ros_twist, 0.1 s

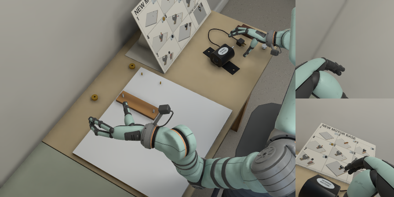R 339 -401 94, 58 32 -75, 81 -30 49, 81, tips 12 -9 103, 18 88 104, 3 88 105. L 512 283 417, 84 -52 -16, -53 -85 -1, 81, tips 13 10 103, 18 -89 104, 3 -89 105. Base. Camera 152 782 1336, 26 -52 -82, -90 -44 0

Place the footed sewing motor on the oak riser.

right_twist: {linear: {x: 0.034, y: 0.018, z: -0.040}, angular: {x: -0.07, y: -0.09, z: 0.00}}
right_gripper: {position: 0.081}
right_thumb: {thumb_x: 0.000, thumb_y: 0.000, thumb_z: 0.000}
right_index: {index_x: 0.000, index_y: 0.000, index_z: 0.000}
right_middle: {middle_x: 0.000, middle_y: 0.000, middle_z: 0.000}
left_twist: {linear: {x: 0.000, y: 0.000, z: 0.000}, angular: {x: 0.00, y: 0.00, z: 0.00}}
left_gripper: {position: 0.081}
left_thumb: {thumb_x: 0.000, thumb_y: 0.000, thumb_z: 0.000}
left_index: {index_x: 0.000, index_y: 0.000, index_z: 0.000}
left_middle: {middle_x: 0.000, middle_y: 0.000, middle_z: 0.000}
cmd_vel: {linear: {x: 0.000, y: 0.000}, angular: {z: 0.00}}
